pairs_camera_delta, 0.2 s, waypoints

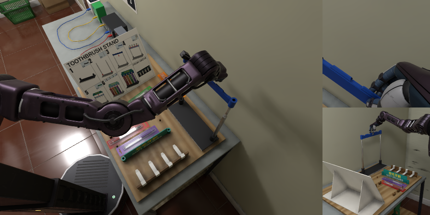R 174 -107 664, -5 35 94, 83 -52 23, 3, tips 13 31 104, 20 47 105, 5 46 105, -9 35 48, -18 34 44. Base. Camera 893, -4 -51 -86

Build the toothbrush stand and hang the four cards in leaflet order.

position x=+0 y=+5 z=+10 rotation rx=+0.3 ry=-0.7 rz=-0.4 grip=-3 thumb thumb_x=+2 thumb_y=+21 thumb_z=-9 index index_x=-2 index_y=-10 index_z=-4 middle middle_x=+0 middle_y=-11 middle_z=-6 ring ring_x=+0 ring_y=+1 ring_z=-1 little little_x=+0 little_y=+0 little_z=+0 | base forward=+0 left=+0 turn_left=+0.0
